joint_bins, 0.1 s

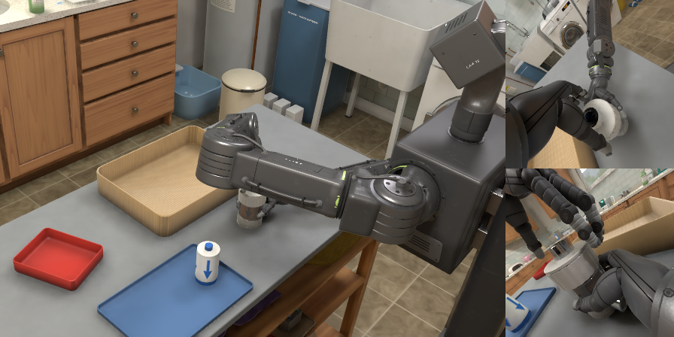R joints 31 33 -68 90 74 2 49, 503 26 846, 0 96 -28, 100 0 0, 57, tips 13 5 104, 18 74 105, 3 76 105, -10 76 102, -23 73 92. L joints 93 26 -110 90 108 -47 -34, 502 18 922, 0 16 -99, -3 99 16, 81, tips 12 11 103, 18 -89 104, 4 -90 105, -11 -90 102, -24 -88 86. Torso joints 742. Base. Camera -212 1010 1800, 49 -67 -56, -76 -64 11

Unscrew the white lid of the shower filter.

126 128 131 129 128 126 127 133 128 128 128 128 128 128 128 128 128 128 128 128 128 128 128 126 118 130 111 138 104 79 255 128 128 128 128 128 128 128 128 128 128 128 128 128 128 128 127 128 128 128
